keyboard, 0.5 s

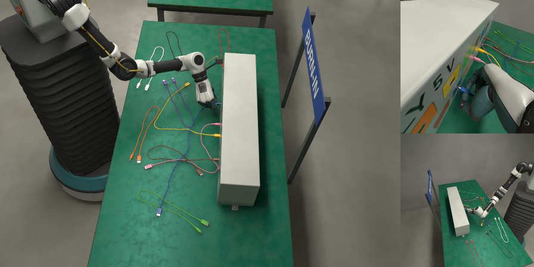R 111 1308 1069, 42 91 -1, 2 -2 -100, 0, tips 20 34 107, 19 54 108, 6 45 62, -10 44 56, -22 42 51. Base. Camera 1344, 3 82 57, 100 -3 0

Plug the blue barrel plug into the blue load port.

> d2 r1 s2 q2 j2 x1 thumb 0 4 -4 index 1 -3 -4
